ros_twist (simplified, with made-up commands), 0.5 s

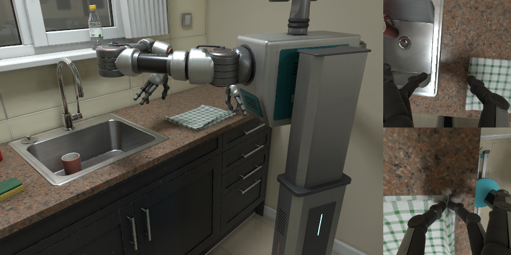R 578 -68 197, -3 -2 -100, -90 -43 3, 0, tips 0 -10 146, 23 95 136, 0 7 149, -23 91 138. L 556 364 323, 22 14 -97, 43 -90 -3, 79, tips 0 49 145, 23 -103 129, 0 -48 147, -23 -102 129. Base. Camera -783 679 750, 86 -32 -39, -35 -94 -2

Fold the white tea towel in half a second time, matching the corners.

right_twist: {linear: {x: -0.017, y: 0.014, z: 0.004}, angular: {x: 0.00, y: 0.00, z: 0.00}}
right_gripper: {position: 0.000}
right_thumb: {thumb_x: 0.000, thumb_y: 0.000, thumb_z: 0.000}
right_index: {index_x: 0.000, index_y: -0.014, index_z: 0.008}
right_middle: {middle_x: 0.000, middle_y: 0.000, middle_z: 0.000}
right_ring: {ring_x: 0.000, ring_y: -0.017, ring_z: 0.009}
left_twist: {linear: {x: 0.000, y: 0.000, z: 0.000}, angular: {x: 0.00, y: 0.00, z: 0.00}}
left_gripper: {position: 0.080}
left_thumb: {thumb_x: 0.000, thumb_y: 0.000, thumb_z: 0.000}
left_index: {index_x: 0.000, index_y: 0.000, index_z: 0.000}
left_middle: {middle_x: 0.000, middle_y: 0.000, middle_z: 0.000}
left_ring: {ring_x: 0.000, ring_y: 0.000, ring_z: 0.000}
cmd_vel: {linear: {x: 0.000, y: 0.000}, angular: {z: 0.000}}
